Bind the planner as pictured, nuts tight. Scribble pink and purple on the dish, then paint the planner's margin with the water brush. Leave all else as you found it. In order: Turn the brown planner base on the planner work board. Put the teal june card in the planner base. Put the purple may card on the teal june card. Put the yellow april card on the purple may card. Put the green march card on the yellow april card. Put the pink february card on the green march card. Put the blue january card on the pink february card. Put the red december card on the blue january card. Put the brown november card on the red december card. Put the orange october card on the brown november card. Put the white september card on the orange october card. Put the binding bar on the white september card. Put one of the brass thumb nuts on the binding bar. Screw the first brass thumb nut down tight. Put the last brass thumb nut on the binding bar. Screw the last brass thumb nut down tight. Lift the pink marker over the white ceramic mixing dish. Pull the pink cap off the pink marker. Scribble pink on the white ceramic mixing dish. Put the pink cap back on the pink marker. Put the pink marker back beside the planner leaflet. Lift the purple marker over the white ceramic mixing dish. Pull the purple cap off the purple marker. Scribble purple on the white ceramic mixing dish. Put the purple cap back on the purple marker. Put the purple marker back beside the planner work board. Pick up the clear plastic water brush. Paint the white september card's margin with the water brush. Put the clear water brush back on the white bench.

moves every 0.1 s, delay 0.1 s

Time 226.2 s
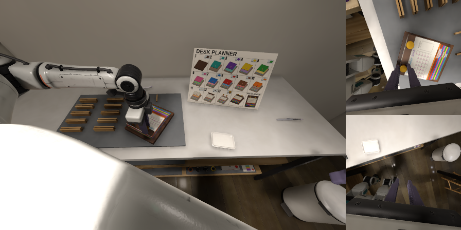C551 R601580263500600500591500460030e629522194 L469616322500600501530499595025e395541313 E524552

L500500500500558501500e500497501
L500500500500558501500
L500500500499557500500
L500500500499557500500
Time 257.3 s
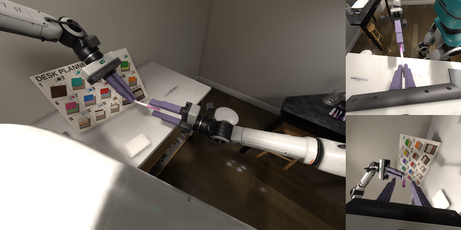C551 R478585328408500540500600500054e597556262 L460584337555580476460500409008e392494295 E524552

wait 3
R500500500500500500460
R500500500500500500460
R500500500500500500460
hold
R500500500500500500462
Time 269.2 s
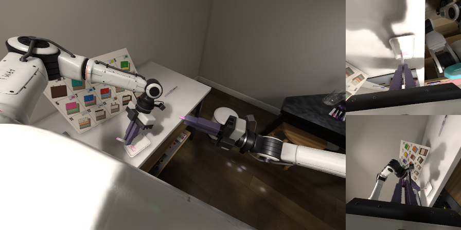C551 R510585314408500540500600500009e617544244 L451620305451576457567500425008e418537325 E524552

L503501497e503500501
L489500515e491499497
L481500524e488497496
L483501521
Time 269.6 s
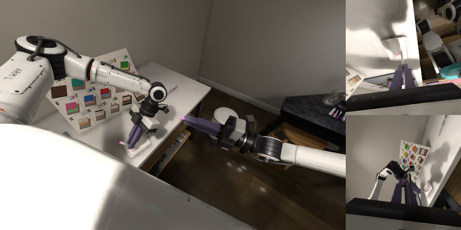C551 R510586314409500540500600500009e617545244 L451621306452576456567500426008e416536325 E524552

L498500504
L513500487
L520500479
L519500481
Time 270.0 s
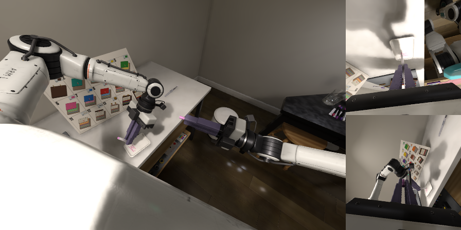C551 R510585314408500540500600500009e617544244 L452620306451576457567501425008e419536325 E524552

L504500498
L489500515
L481500522e487496496
L483500520e491496497
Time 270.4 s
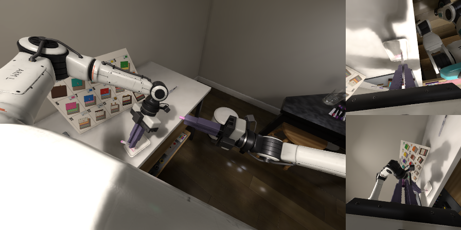C551 R510585314408500540500600500009e617544244 L452620306452576457567500426008e418537325 E524552

L498500505e500499500
L513501487e512500504
L521501479e516503505
L519500482e514505504
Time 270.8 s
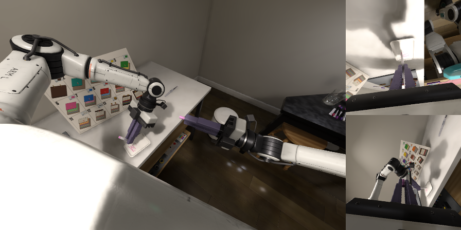C551 R510585314408500540500600500009e618544244 L451620308451576457567500426008e418536325 E524552

L504500498e504501501
L490500513
L489500512
L496500504
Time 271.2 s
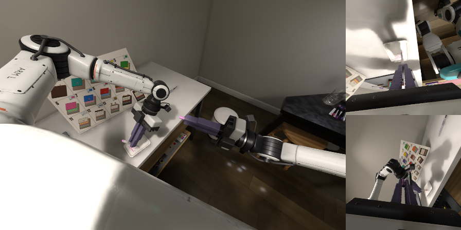C551 R510585314408500540500600500009e617544244 L453620307452576456567500426008e419536325 E524552

hold
hold
L491500510
L486500517
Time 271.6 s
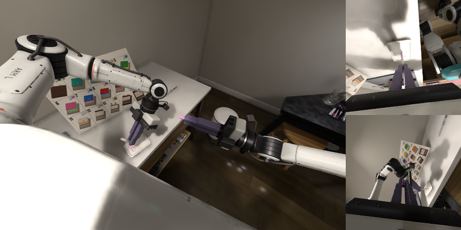C551 R510585314408500540500600500009e617544244 L452620308451576457567500425008e418536325 E524552

L498500505
L514500487
L521500479
L519500482e517500505
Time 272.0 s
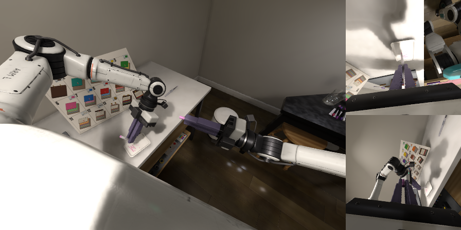C551 R510585314408500540500600500009e617544244 L453620307451576457567500425008e420537326 E524552

L504500497
L490500513
L483501520
L483500520
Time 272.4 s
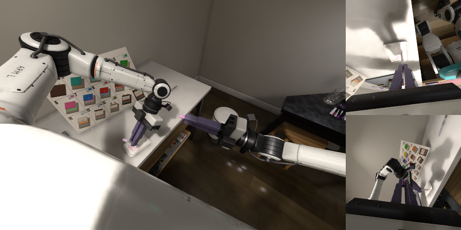C551 R510584314408500540500600500009e618544244 L454619307451576457567500425008e420535326 E524552

L490500512
L497499504
L500491501
L501484502502501498500
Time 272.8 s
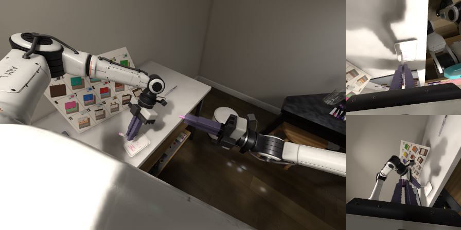C551 R510584314408500540500600500009e618544244 L450619313451576457567500426008e417534325 E524552

L504489509511503488500
L508498519521504478500e456486480
L510503527525501473500e447489471
L511505533526498472500
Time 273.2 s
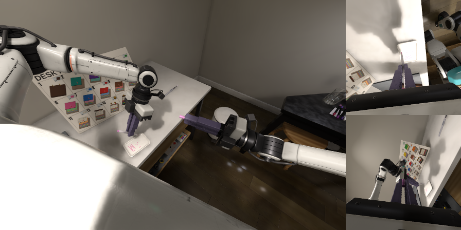C551 R510584314408500540500600500009e617544244 L452616317465589473564502423008e406530320 E524552

L510508537526494473500
L509510539526491474500
L508512537525491475500
L509512534524493475500
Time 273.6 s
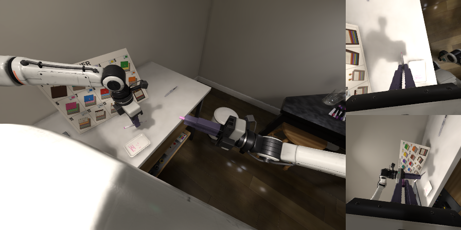C551 R510585314408500540500600500009e617544244 L456620333505599511571504430008e384533303 E524552

L510508527523499476500
L511504519522505478500
L512498512521512480500
L512492507520517483500
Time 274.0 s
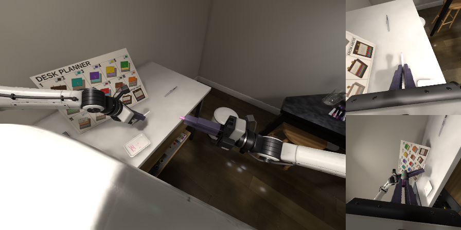C551 R510585314408500540500600500009e617544244 L461623346542578546572502431008e372536284 E524552

L512486503518521485500
L511482501516523487500
L507482500512520491500
L505485499508515495500
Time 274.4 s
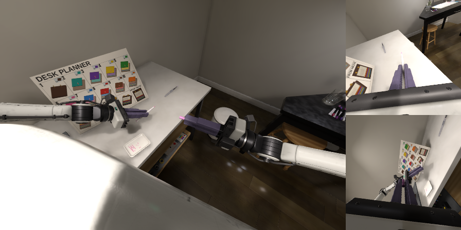C551 R510585314408500540500600500009e617544244 L466617348569556546551508415008e370536279 E524552

L504487498505512497500
L504486500505511497500
L503486499505512498500
L504477498505519499500
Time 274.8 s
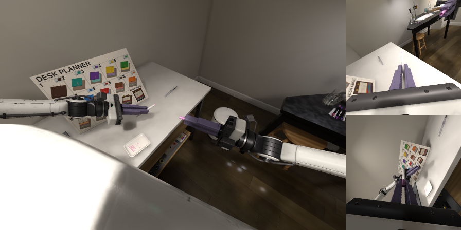C551 R510585314408500540500600500009e617544244 L468610347581546535531516406008e370535280 E524552

R499500501 L503468494505526502500
R486500507 L501466489502529508500
R469500514 L497467486498528514500
R462500517 L492473484495524521500
